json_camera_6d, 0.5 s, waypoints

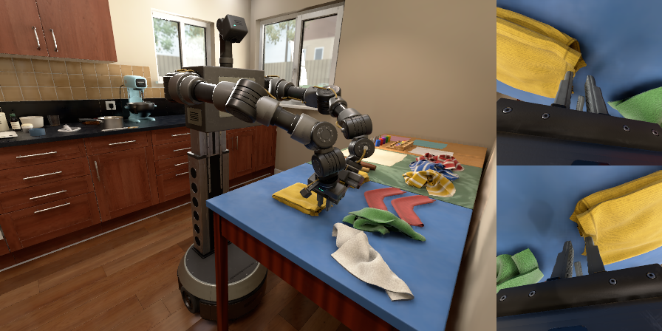R 266 139 812, 17 71 68, -68 -41 60, 20. L 313 124 855, -43 89 12, 68 41 -61, 20. Base. Camera 1266, 2 -94 -33
{"right": {"position": [0.266, 0.139, 0.812], "rotation": [-0.710, 0.568, -0.416, -0.683, -0.413, 0.603], "gripper": 0.020}, "left": {"position": [0.313, 0.124, 0.855], "rotation": [0.595, 0.182, 0.783, 0.676, 0.414, -0.609], "gripper": 0.020}, "base": [0.000, 0.000, 0.000]}

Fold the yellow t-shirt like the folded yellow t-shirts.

{"right": {"position": [0.270, 0.102, 0.782], "rotation": [-0.674, 0.575, -0.464, -0.696, -0.284, 0.660], "gripper": 0.020}, "left": {"position": [0.329, 0.084, 0.837], "rotation": [0.642, 0.187, 0.744, 0.691, 0.281, -0.666], "gripper": 0.020}, "base": [0.000, 0.000, 0.000]}
